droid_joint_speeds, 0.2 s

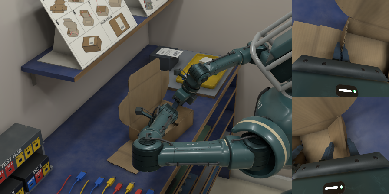R joints 93 25 -91 101 68 -75 77, 522 -25 877, 45 15 -88, 8 -99 -13, 42. L joints 96 47 -104 115 53 -70 81, 524 185 840, 59 3 -81, 6 -100 0, 2. Torso joints 271. Base. Camera -375 1180 1851, 56 -64 -52, -77 -64 -4

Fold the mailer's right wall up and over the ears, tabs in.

[0.01, -0.29, -0.33, -0.01, -0.70, -0.26, 0.48, 0.66, 0.00, 0.00, 0.00, 0.00, 0.00, 0.00, 0.00, 1.00, 0.000, 0.000, 0.000, 0.00]
